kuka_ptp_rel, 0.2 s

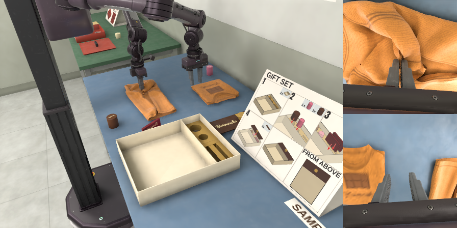R joints 79 38 -104 79 -67 -5 36, 517 -222 132, 0 0 -100, -100 -10 0, 33. L joints 74 16 -127 97 -51 -20 -5, 324 61 32, 0 0 -100, 9 -100 0, 3. Torso joints 902. Base. Camera 23 -1278 706, 27 80 -54, 92 -38 -9

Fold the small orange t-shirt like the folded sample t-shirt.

L: PTP_REL {A1 1.69, A2 1.26, A3 0.66, A4 2.82, A5 -1.46, A6 -0.16, A7 0.80}
L: GRIP(0.3)
